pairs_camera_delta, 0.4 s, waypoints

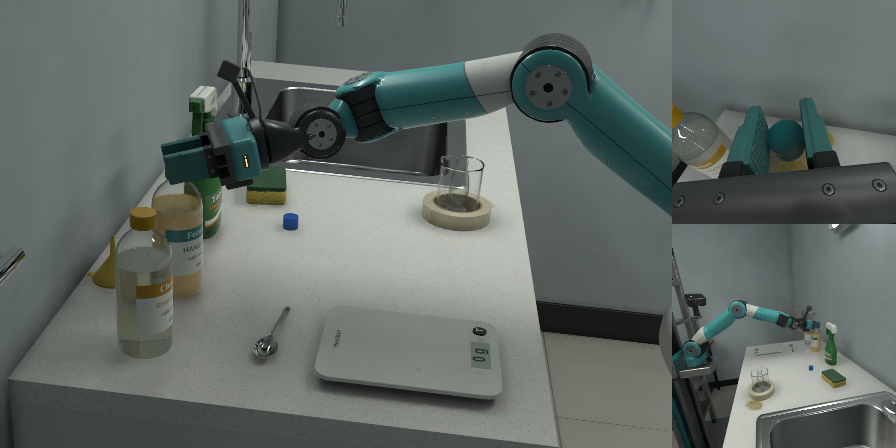R -206 -78 1240, -96 23 -15, -23 -42 88, 30. Camera 647, 7 -91 -42

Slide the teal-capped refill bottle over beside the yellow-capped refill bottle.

position x=+32 y=+9 z=-43 rotation rx=+0.1 ry=-0.1 rz=+0.2 grip=-8
